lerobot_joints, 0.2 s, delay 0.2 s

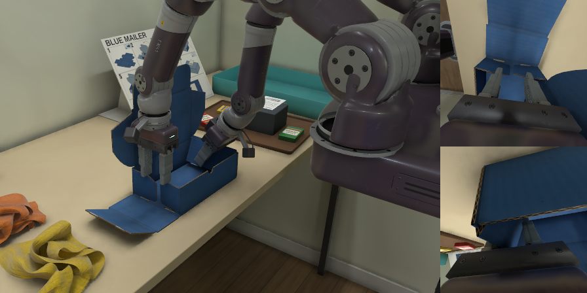R joints -17 54 36 83 22 -27 -4, 514 -93 36, 54 -1 -84, 4 100 1, 37. L joints -10 55 23 74 -1 28 -81, 507 114 80, 0 1 -100, 100 -2 0, 48. Torso joints 871. Base. Camera -97 792 586, 49 -76 -43, -83 -55 4
{"right_j1.pos": -16.7, "right_j2.pos": 54.2, "right_j3.pos": 36.4, "right_j4.pos": 83.5, "right_j5.pos": 21.9, "right_j6.pos": -26.8, "right_j7.pos": -3.6, "right_grip.pos": 39, "left_j1.pos": -9.5, "left_j2.pos": 55.1, "left_j3.pos": 22.7, "left_j4.pos": 73.7, "left_j5.pos": -0.6, "left_j6.pos": 28.3, "left_j7.pos": -81.2, "left_grip.pos": 51, "t1.pos": 871.3, "forward.pos": 0.0, "left.pos": 0.0, "turn_left.pos": 0.0}

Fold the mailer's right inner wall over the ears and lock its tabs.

{"right_j1.pos": -16.6, "right_j2.pos": 54.0, "right_j3.pos": 36.5, "right_j4.pos": 83.5, "right_j5.pos": 21.6, "right_j6.pos": -26.7, "right_j7.pos": -3.3, "right_grip.pos": 28, "left_j1.pos": -9.5, "left_j2.pos": 55.0, "left_j3.pos": 22.7, "left_j4.pos": 73.7, "left_j5.pos": -0.9, "left_j6.pos": 28.4, "left_j7.pos": -80.9, "left_grip.pos": 51, "t1.pos": 870.5, "forward.pos": -0.1, "left.pos": 0.0, "turn_left.pos": 0.0}
